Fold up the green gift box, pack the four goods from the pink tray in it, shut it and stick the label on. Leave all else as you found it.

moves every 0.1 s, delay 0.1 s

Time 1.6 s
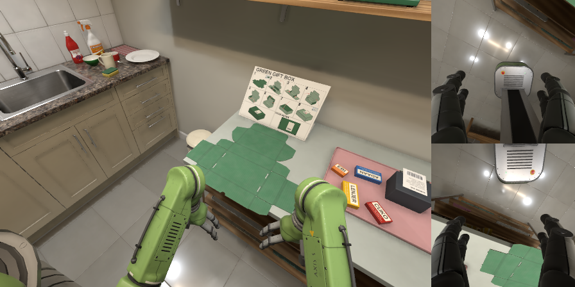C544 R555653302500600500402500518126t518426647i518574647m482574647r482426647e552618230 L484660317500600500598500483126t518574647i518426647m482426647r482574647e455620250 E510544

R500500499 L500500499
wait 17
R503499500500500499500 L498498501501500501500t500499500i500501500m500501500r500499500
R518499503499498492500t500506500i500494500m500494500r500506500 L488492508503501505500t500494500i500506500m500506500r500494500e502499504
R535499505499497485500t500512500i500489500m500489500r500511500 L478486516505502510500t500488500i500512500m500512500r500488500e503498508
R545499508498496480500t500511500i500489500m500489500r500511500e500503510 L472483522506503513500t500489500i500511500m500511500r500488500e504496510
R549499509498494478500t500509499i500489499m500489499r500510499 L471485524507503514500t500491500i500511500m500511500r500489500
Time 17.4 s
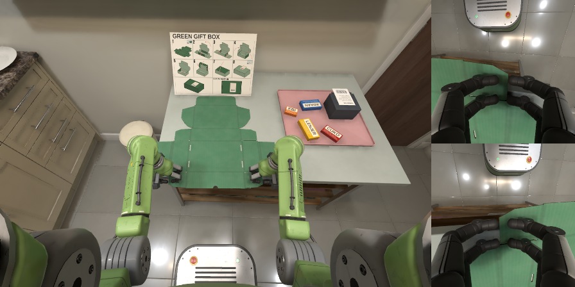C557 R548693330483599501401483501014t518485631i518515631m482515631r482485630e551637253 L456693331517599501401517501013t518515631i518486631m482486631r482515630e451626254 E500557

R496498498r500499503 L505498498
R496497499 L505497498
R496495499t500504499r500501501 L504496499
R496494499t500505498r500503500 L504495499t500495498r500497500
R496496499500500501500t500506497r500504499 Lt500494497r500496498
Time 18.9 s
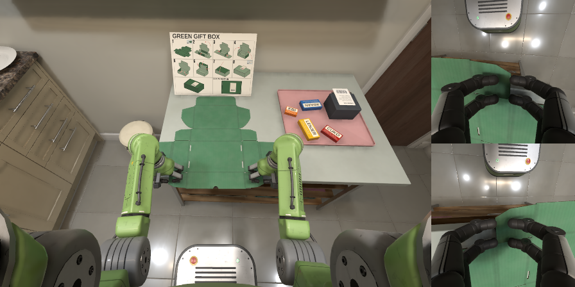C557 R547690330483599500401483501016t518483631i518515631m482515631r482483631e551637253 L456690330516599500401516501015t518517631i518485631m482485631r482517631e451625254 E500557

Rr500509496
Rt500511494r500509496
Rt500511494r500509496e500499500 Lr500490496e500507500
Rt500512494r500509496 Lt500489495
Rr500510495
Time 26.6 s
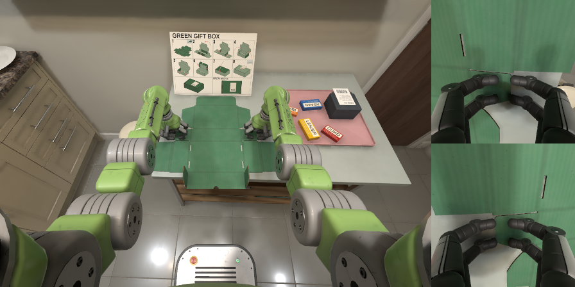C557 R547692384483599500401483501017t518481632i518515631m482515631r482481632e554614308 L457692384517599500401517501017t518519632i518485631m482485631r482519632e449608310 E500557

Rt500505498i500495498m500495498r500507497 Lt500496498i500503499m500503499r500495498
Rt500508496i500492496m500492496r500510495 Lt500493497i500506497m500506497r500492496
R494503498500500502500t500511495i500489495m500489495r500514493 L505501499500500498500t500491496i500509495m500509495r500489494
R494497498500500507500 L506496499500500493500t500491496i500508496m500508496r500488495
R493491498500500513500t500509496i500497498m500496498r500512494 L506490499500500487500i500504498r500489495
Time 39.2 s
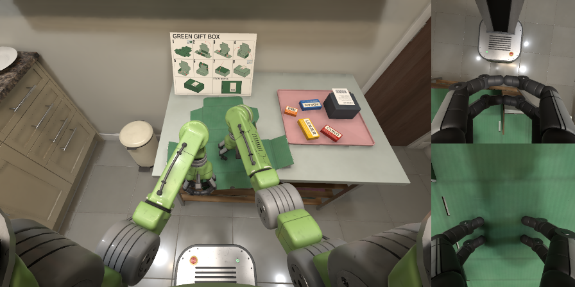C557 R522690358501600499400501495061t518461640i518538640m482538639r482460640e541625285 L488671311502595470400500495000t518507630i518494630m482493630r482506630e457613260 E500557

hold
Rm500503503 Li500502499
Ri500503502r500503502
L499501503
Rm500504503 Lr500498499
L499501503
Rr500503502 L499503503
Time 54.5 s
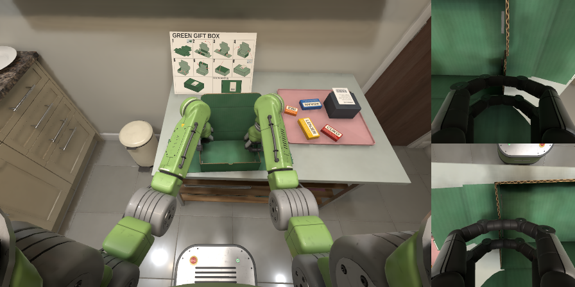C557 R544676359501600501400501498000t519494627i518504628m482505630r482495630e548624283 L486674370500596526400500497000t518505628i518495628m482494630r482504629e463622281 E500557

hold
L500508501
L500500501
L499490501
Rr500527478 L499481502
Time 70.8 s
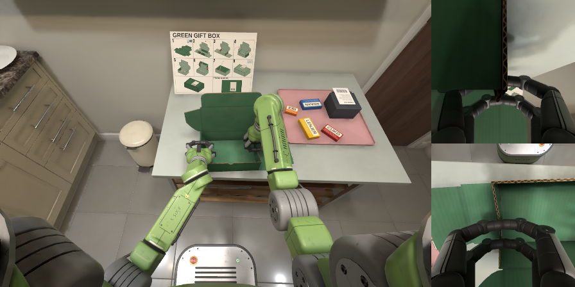C557 R544676359500600502400500497000t518494628i518504629m482505630r482495630e548624283 L486674360497557582400497499009t518508628i518483629m482495630r482505630e450635242 E500557

R501509497t501510495i500483489m500482488r500519488 L499520501500500504500r500482489
Rt501509495r500518488 L499523501
Ri500484490m500483489 L499526501498501503500
Rr500518488 L499528501
Rt500509496r500517489 L498530500i500509495m500518490r500483490
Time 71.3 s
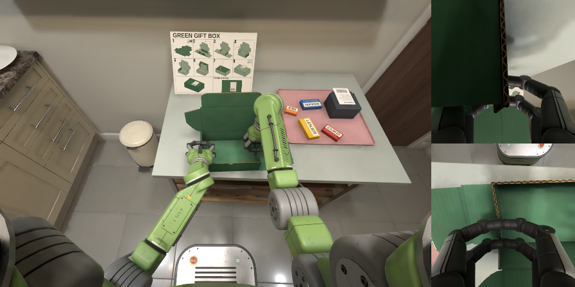C557 R544676359500600501400500497000t519494628i518504629m482505630r482495630e549623284 L487675361497554584400493500005t519509629i518488627m482494629r482504629e450636243 E500557

hold
Ri500484491 L497527500496499501500
hold
Rm500484489
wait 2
R501498499t500513492i500479485m500478483r500523483 L497523500496499500500t500486492i500514492m500524485r500478486
R501487499t500514491i500477483m500476481r500524481 L497520499496499499500t500485490i500516490m500526483r500476483
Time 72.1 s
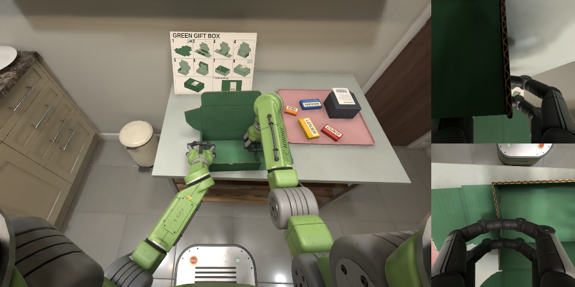C557 R544676359500600500400500497000t519494628i518504629m482505630r482495630e549623284 L487676361496554584400493500005t519510629i518488627m482494629r482504628e450636244 E500557

R504478502501500501500i500477482r500525480 L497517499
R510475503501500502500 L496514499497499499500t499484490
R527479504500500505500e513493504 Li500516489
R544486504499500509500e521493507 L497514500497499499500m500526482
R554494504499500511500e526494509 L498514500
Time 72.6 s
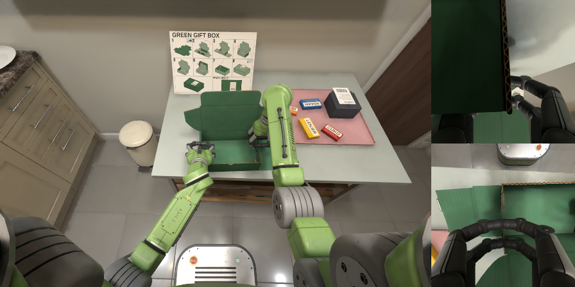C557 R551665358495600501400495497000t519494629i518504630m482505630r482495630e553619284 L486675360497555583400495499005t518510630i518488628m482494629r482504629e450636242 E500557

R555501505499500511500e528494510
R556509504499500510500t500511492i500482486m500480485r500520485e529496512
R552511504499500509500t500506495i500487491m500486490r500514490e529497513 Le501502501
R533509503499500506500t500502498i500494496m500493495r500508495
R512504502t500498501i500500499m500499499r500502499
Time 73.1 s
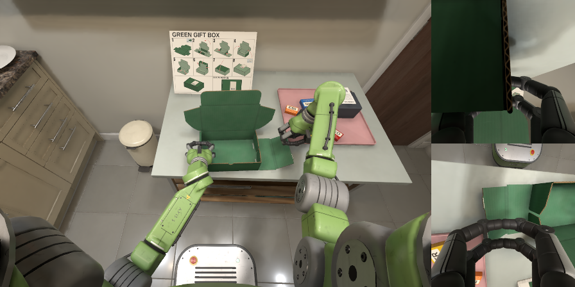C557 R578666359476597499403476498000t519493629i518503630m482505630r482495630e567616289 L486675360497555583400495499005t518510630i518488628m482493629r482504629e449635242 E500557

Rt500498500r500501498
Ri500500499m500499499
Rm500498498
Rt500503499i500495497m500494496r500506496
R499502502t500509494i500486489m500486489r500515489
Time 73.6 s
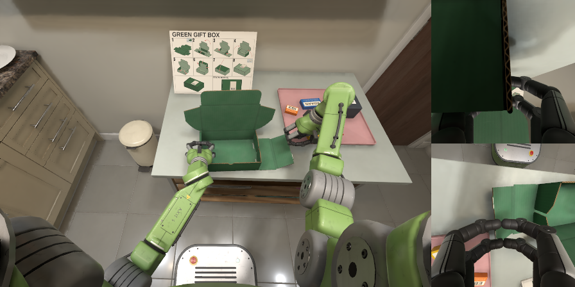C557 R579666360475597499403475497000t519491629i518505630m482506630r482493630e567616289 L486675360497555583400495499005t518510630i518488628m482493629r482504629e449635242 E500557

R498502503t500514490i500479482m500479482r500522482
Rt500510493i500484487m500483486r500517486
Rt500506496i500489492m500489492r500511492
Rt500502499i500495497m500495497r500505497
Rt500498501i500501500m500501501r500499501
R500505501t500496501i500503501m500504501r500497501
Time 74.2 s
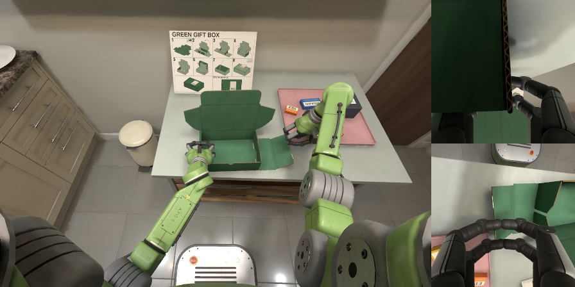C557 R579667360476597499403476497000t519491628i518504629m482506628r482494629e567616290 L486675360497555583400495499005t518510630i518488628m482493629r482504629e449635242 E500557

R500512501t500491502i500511502m500511502r500489502
R501518501t500486502i500518502m500519502r500481502
R501522500t500487501i500518501m500518501r500482501
R501524500i500512500m500511500r500489500
R500526501t500498500i500505500m500504500
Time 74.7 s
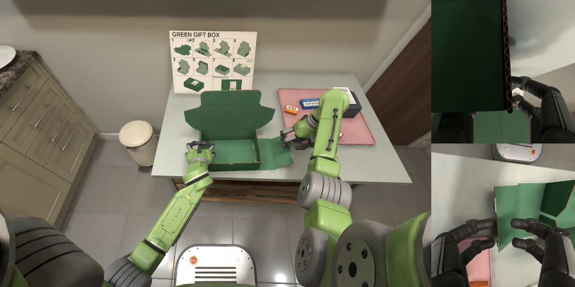C557 R579676360475597499403475497031t519475631i518523631m482525631r482475631e567620289 L486675360497555583400495499005t518510630i518488628m482493629r482504629e449635242 E500557

R500529501i500501500m500499500r500500499
R499533501m500499500r500501500
R495527501m500499500
R487514501m500499500r500501500
R480505500t500501500i500499500r500501500
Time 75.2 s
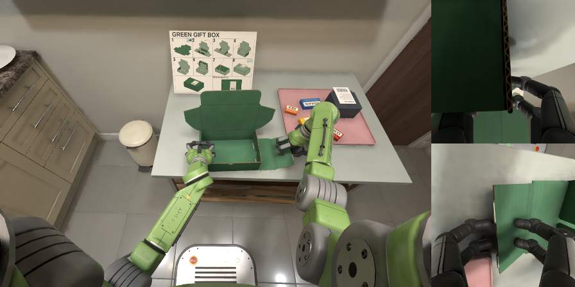C557 R577689360475597499403475498032t519476631i518524631m482525631r482475631e566624289 L486675360497555583400495499005t518510630i518489628m482493629r482504629e449635242 E500557

R477501500m500499500r500501500
R478500500m500499500r500501500
R478500501r500501500
R481498501500500500500m500499500r500501500
R484494501i500499500
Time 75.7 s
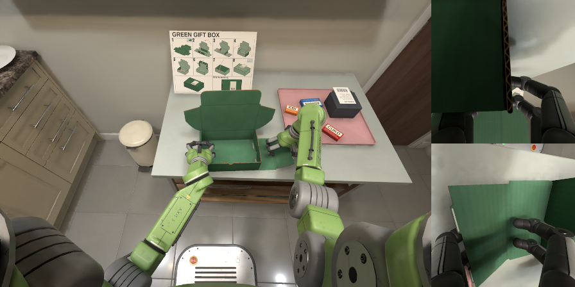C557 R567688359476597499403476498031t519476631i518523631m482524630r482476631e561625286 L486675360497555583400495499005t518510630i518488628m482493629r482504629e449635242 E500557

R487490501t500503498i500495498m500496498r500504498
R489488501500500499500t500505498i500492497m500493498r500508497
R489485501500500498500m500494498
R488484501500500498500
R486482501500500497500i500500501m500499500r500503500
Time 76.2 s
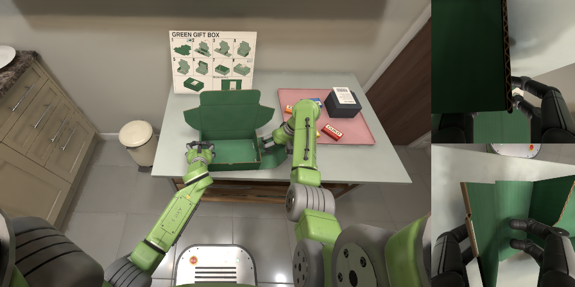C557 R561681359478598500402478498021t519479629i518516628m482517628r482480629e559624285 L486675360497555583400495499005t518510630i518489628m482493629r482504629e449635242 E500557

R484481501499500496500t500501500i500502501m500501501r500501500
R481482501499500496500t500500501m500502502r500500501
R480483501499500496500i500503501m500503501r500499501
R478485501500500497500
R475487501500500497500t499500500
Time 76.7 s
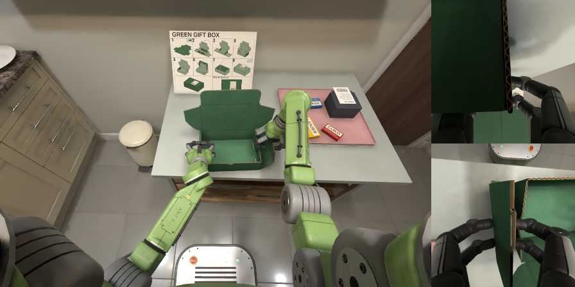C557 R553671359485599500401485498024t519478631i518519629m482520630r482479630e554621284 L486675360497555583400495499005t518510630i518488628m482494629r482504629e449635242 E500557

R475491501499500497500
R476494501499500498500i500501501m500501501
R477497500500500499500
R477498500500500499500
R482499501i500501500
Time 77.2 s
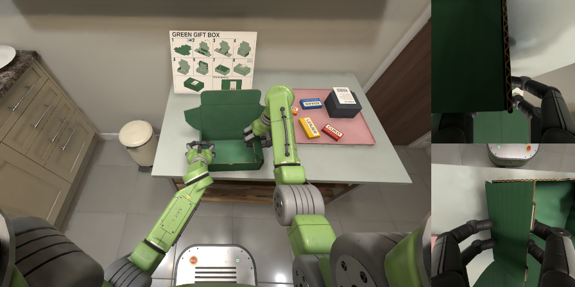C557 R541668359489599500401489498026t518478631i518520630m482521631r482479630e549620283 L486675360497555583400495499005t518510630i518488628m482493629r482504629e449635242 E500557

R490499502
R506501502t501500500i500502500m500501500r500499500
R525501502
R538498502t500501500i500499500m500499500r500501500
R541494502
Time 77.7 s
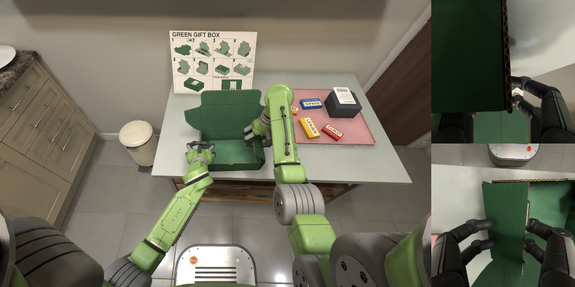C557 R547667359489599500401489498028t519478630i518521631m482522631r482478630e552619284 L486675360497555583400495499005t518510630i518488628m482493629r482504629e450635242 E500557

R534484502500500499500t500499500i500501500m500501500r500499500e511496505 Le501500501
R521471502m500502500
R510471502
R503484502
Ri500501500
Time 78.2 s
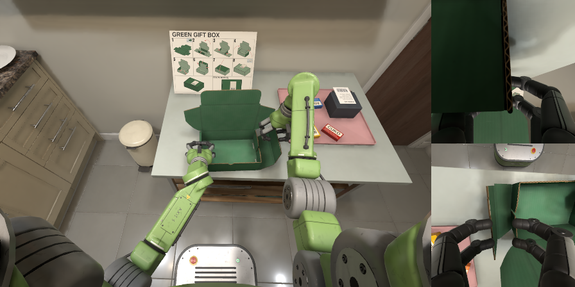C557 R558656359490599500401490498029t519477630i518522631m482523631r482477630e555614286 L486675360497555583400495499005t518510630i518488628m482493629r482504629e449635242 E500557

hold
hold
R511502501503499507500
R522502501506498515500
R529503501508498518500
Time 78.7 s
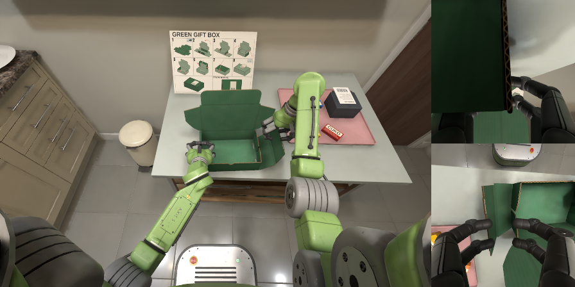C557 R562656359480598504402480496030t519477630i518523631m482523631r482477630e559615285 L486675360497555583400496499005t518510630i518488628m482493629r482504629e450635242 E500557

R529504502508498518500
R530507502507499517500
R531512502506499514500
R528521502504499508500
R522528502502500503500
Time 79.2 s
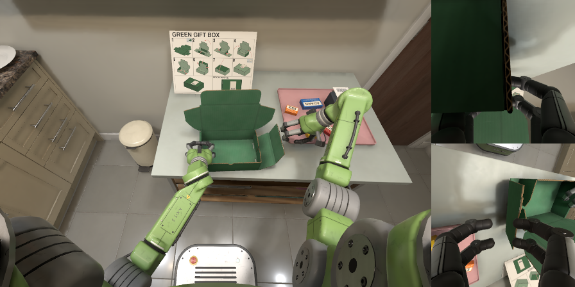C557 R576661360455588514411456489030t519477630i518523631m482523631r482477630e570618284 L486675360497555583400495499005t518510630i518489628m482493629r482504629e449635242 E500557

R509533501
R496533502
R486526505
R480516509
R477505508500500500500
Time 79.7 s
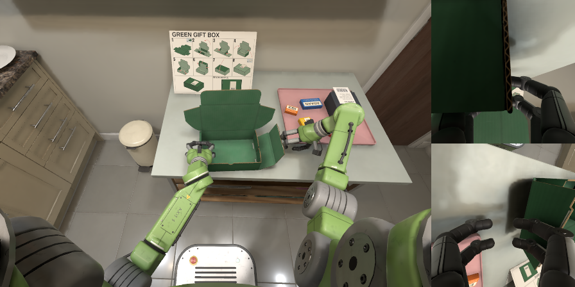C557 R575675362454588514411455489030t519477630i518523631m482523631r482477630e569623284 L486675360497555583400495499005t518510630i518489628m482493629r482504629e449635242 E500557

R477498506500500502500
R477493503500500503500
R477490502500499503500
R475492500500499504500
R475495500501499504500
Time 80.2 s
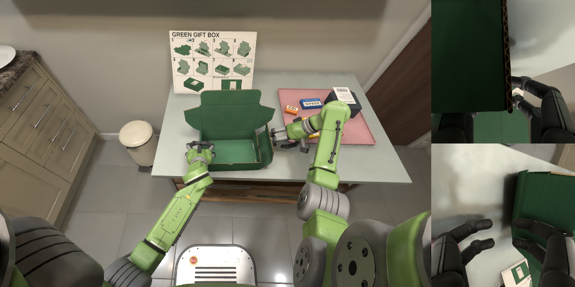C557 R563671363450585514413451489030t519477630i518523630m482523631r482477630e565623283 L486675360497555583400495499005t518510630i518489628m482493629r482504629e449635242 E500557

R474498500502499504500
R475499501502499505500
R476502499502499506500
R480502498503499506500
R481503497503499505500
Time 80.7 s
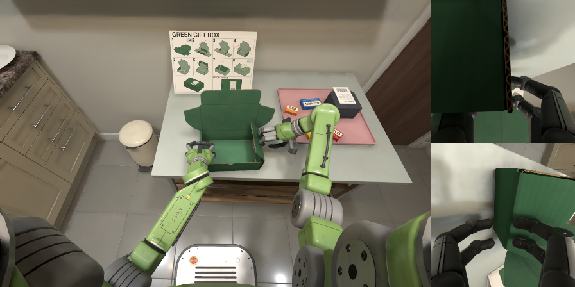C557 R551671362443581516418445485030t519477630i518523630m482523631r482477630e562625280 L486675360497555583400495499005t518510630i518489628m482493629r482504629e449635242 E500557

R481504497505499504500
R481505498508501499500
R482506498512503494500i500505504
R486507498514505490500i500509507
R492507498514506488500i500510508
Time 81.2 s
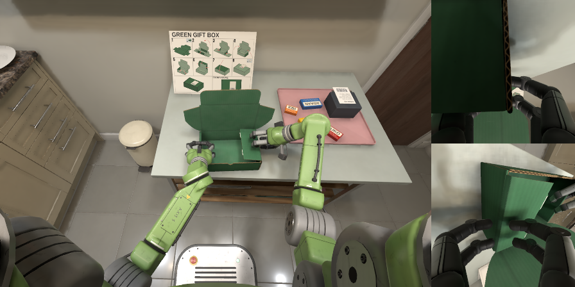C557 R543671361447579531415451478028t519477630i518520628m482523631r482477630e556631268 L486675360497555583400495499005t518510630i518489628m482494629r482504629e449635242 E500557

R497506499514507487500i500508506
R498505500514507487500t500501500
R498505501514507488500i500502502
R499505501514508488500i500499501
R499504501515509489500i500497500
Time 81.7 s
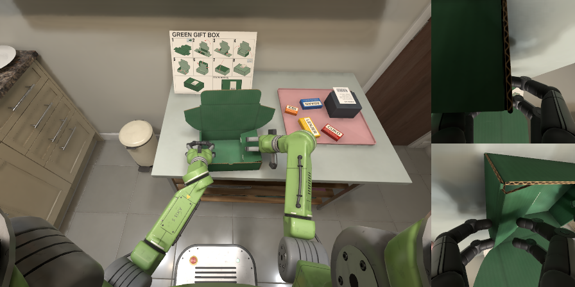C557 R542673361469577556405476481036t519477631i518529634m482523631r482477630e551636252 L486675360497555583400495499005t518510630i518489628m482494629r482504629e449635242 E500557

R500504501515509490500t500501500i500496499
R500504501516510490500i500495498
R501504501515510490500i500495498
R504503502515509491500t499501500i500495498
R507501502513508493500
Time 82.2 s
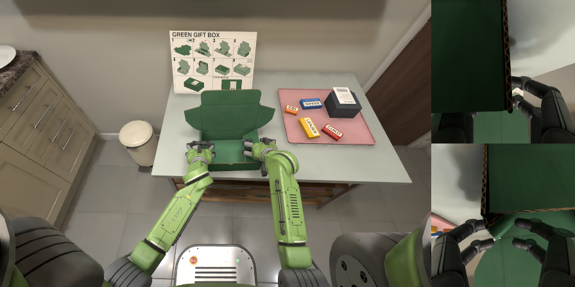C557 R544673362492563577400496493032t518477631i518525631m482523631r482477630e551638237 L486675361497555583400496499005t518510630i518489628m482494629r482504629e450635242 E500557

R506501502508505496500i500496499
hold
Rt501500500i500494498
Ri500493498
Rt501502500i500496498m500497500r500503500
Rt500504500i500498499m500495500r500505500
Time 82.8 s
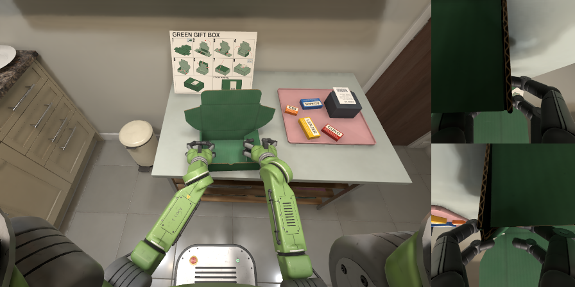C557 R545673362497558582400499497032t519478631i518526632m482522631r482478630e551638234 L486675360497555583400496499005t518510630i518488628m482493629r482504629e450635242 E500557

Rm500495500
R502503502t500503500i500499499m500495500r500505500
Rt500502500m500495500r500505500
Rt500502500i500499499m500495500r500505500
Rt500497500m500495500r500505500
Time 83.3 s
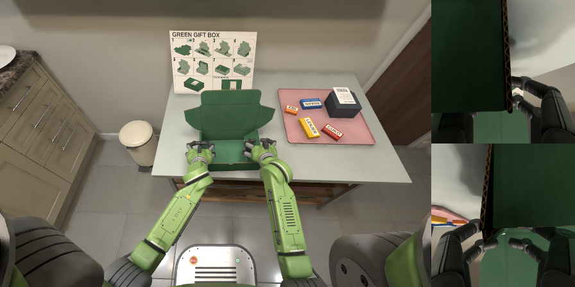C557 R545673362497557582400500497029t519482631i518528631m482515631r482485630e551638234 L486675360497555583400496499005t518510630i518489628m482494629r482504629e450635242 E500557

Ri500499500m500495500r500505500
Rm500495500r500505500
Ri500499500m500495500r500505500
Rm500495500r500505500
Rm500495500r500505500
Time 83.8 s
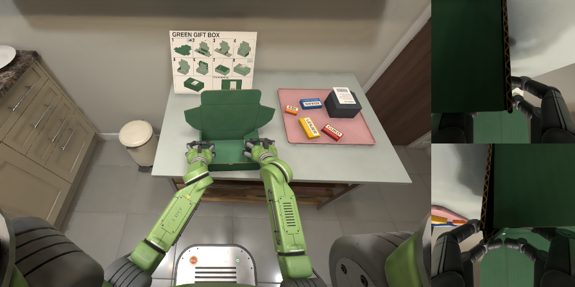C557 R545673362497557582400500497033t519479631i518528631m482508631r482492631e551638234 L486675360497555583400496499005t518510630i518489628m482494629r482504629e450635242 E500557

Rt500506498i500492497m500494496r500506496
Rt500512495i500484493m500487490r500512491
Rt500515492i500478489m500482485r500517486
Rt500511494i500481491m500483487
Rt500510495i500486495m500481487r500519488
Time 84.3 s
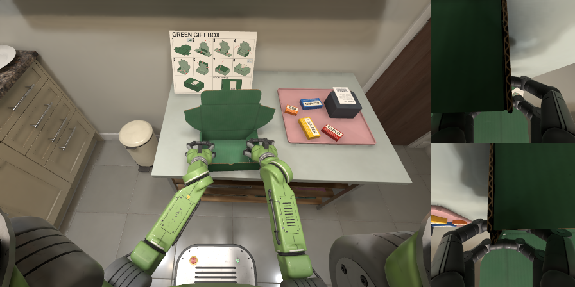C557 R545673362498557582400500497013t519488628i518517626m482505629r482495628e551639234 L486675360497555583400495499005t518510630i518489628m482494629r482504629e450635242 E500557

Rt500508497i500490498m500483490r500517490
Rt500509496i500489497m500481489r500518489
R501502502t500510494i500488495m500480487r500519487
Rt500512493i500485494m500478486r500521486
Rr500522486
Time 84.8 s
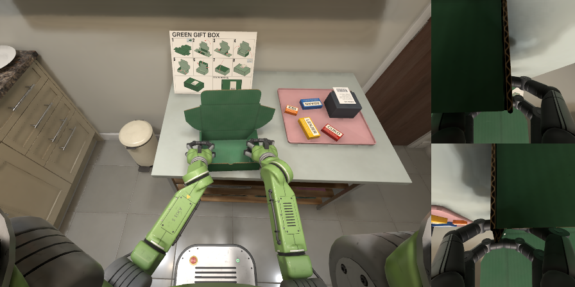C557 R546673362497558582400500497012t519489629i518517628m482505630r482495630e551638234 L486675361497555583400496499005t518510630i518489628m482494629r482504629e450635242 E500557

hold
R500503502
hold
R501504502
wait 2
R501507502500500498500
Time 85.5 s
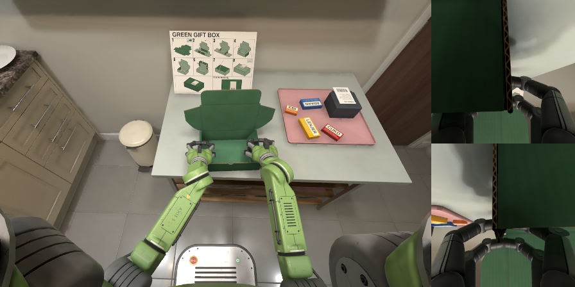C557 R546673362497557582400500497012t519490629i518518628m482505631r482495631e551639234 L486675361497555583400496499005t518510630i518489628m482493629r482504629e450635243 E500557

R501510502500500497500i500486495m500479485r500521486
R501513502500499496500
R500516502500499496500t499509494i500487496m500480486r500520487
R500519501500499496500t499508495i500486494
R500521501499499496500t500508496i500487495r500519487
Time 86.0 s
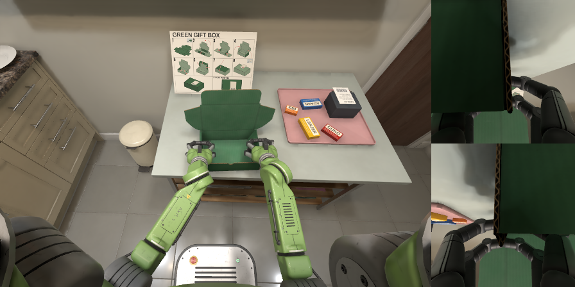C557 R546674362499556583400504496011t518490628i518517627m482505631r482495631e552639235 L486675361497555583400496499005t518510630i518489628m482493629r482504629e450635243 E500557

R501523501m500481487
R501527501498500497500
R501529501
R501531500
R501531500
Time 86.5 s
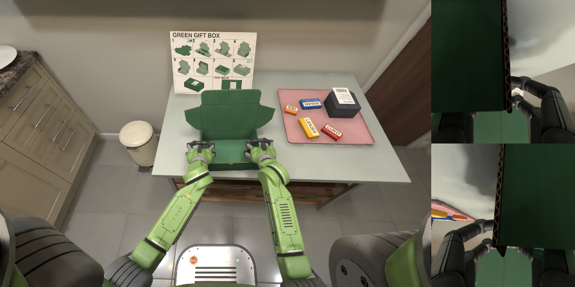C557 R546674364500553585400508495008t519490628i518515626m482505630r482495630e552639236 L486675362497555583400496499005t518509630i518488628m482493629r482503629e450635245 E500557

R501531499495500500500i500491497m500481489r500518490
hold
R502529499
hold
hold
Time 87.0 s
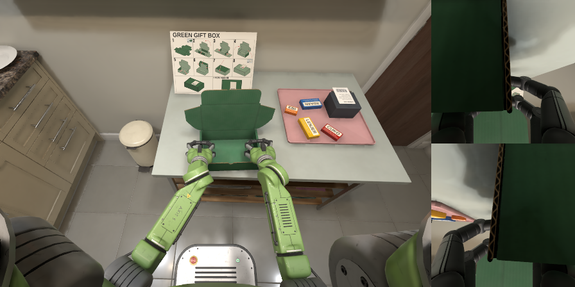C557 R546675364500553585401508495006t519489629i518511626m482507629r482496629e552639236 L486675362497555583400496499005t518509630i518488628m482493629r482503629e450635244 E500557

R501519500496500500500 L498510501498499501500
R500511500497500500500 L499505501
R500505501 L500501502499500500500
R499499502499501501500 L500498502
R499498502
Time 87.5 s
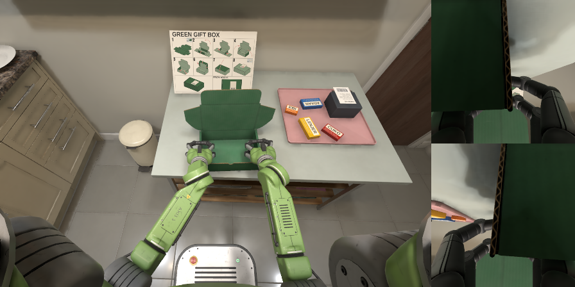C557 R545675362500555584401509494005t519490629i518511627m482506631r482496630e552639233 L486674360497556583400495499005t518509630i518488628m482494630r482504629e449635241 E500557

R499499502t500509495i500492496m500479488r500518489 L501498502t501486490i500515490m500525483r500478484
R502500505m500478487r500519488 L503499505t501489492i500511492m500521486r500481487
R505500511t499510495 L506499511t500487491i500514491m500523484r500479485
R509500520i500492495 L510499520t500486489i500516488m500525481r500477481
R512501527500501500500 L513500528500501500500t500485489i500517488m500526480r500476481
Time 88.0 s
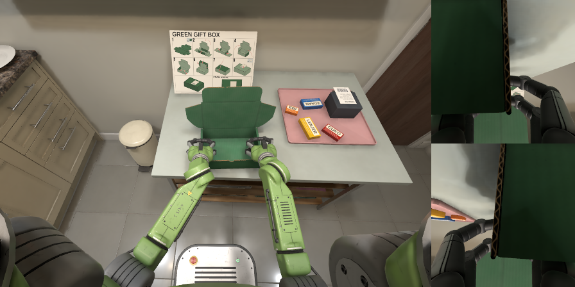C557 R548674366500555584401508495005t518490630i518511628m482506632r482496631e551639237 L488674365497556583400495499005t518509630i518488628m482494630r482504630e452635246 E500557

R515501533t500510494 L516500535t500484488i500519487m500527479r500474480
R516501536500502500500 L518500538500501500500t500484489
R516501534 L517499535500501499500
R514500529 L515499530
R510500521 L512499523500501500500
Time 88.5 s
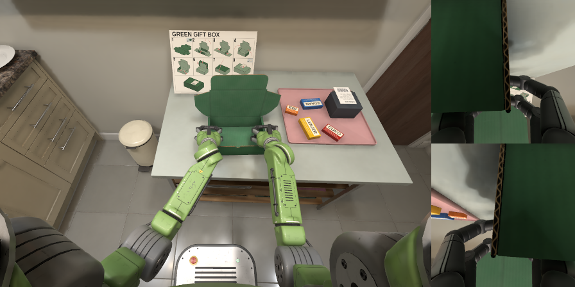C557 R555674383501554584400509496005t518490630i518511628m482506632r482496631e551640253 L496674382498555583400496501004t519508630i518488628m482494631r482504630e461634261 E500557

R507500515500501500500 L509499516
R503500508 L505499508
hold
hold
hold
R499500499499501501500t500505497i500496498m500488494r500510494 L501499500500500499500t500492495i500511494m500516491r500485491
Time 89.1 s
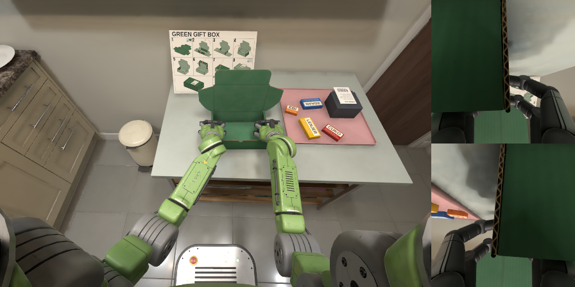C557 R557674387502554584400509497005t518490630i518511628m482506632r482496632e551639257 L498674386498555583400495501004t519508630i518488628m482494631r482504631e463633266 E500557

R500500499499501502500t499500500i500499500m500499500r500501500 L501499500499500499500t500500499i500501500m500501500r500499500
R500500500499501503500t500499500i500501500m500501500r500499500 L501499500499500499500t500501500i500499500m500499500r500501500
R500500500499501503500t500498500i500502500r500499500 L501499500499499499500t500502500i500498500
R500500500498501502500t500498499i500503500m500501499r500498500 L500499500499499498500t500502499i500498499m500499499r500501499
R501499499498501502500t500498499i500503500m500502499r500497500 L500498500498499498500t500502499i500497500m500498499r500502499
